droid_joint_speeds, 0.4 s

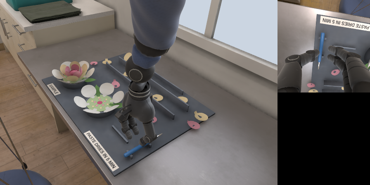R joints 47 95 -99 118 -38 -18 29, 311 -638 74, 3 2 -100, 27 96 3, 25, tips 0 -25 176, 15 23 178, -15 23 178. Torso joints 921. Base. Camera -132 -900 634, 69 41 -60, 53 -85 3

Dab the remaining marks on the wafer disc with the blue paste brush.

[0.00, -0.03, 0.02, -0.04, -0.08, -0.01, 0.16, 0.83, 0.000, 0.000, 0.000, 0.000, 0.000, 0.000, 0.000, 0.000, 0.000, 0.000, 0.000, 0.000, 0.000]
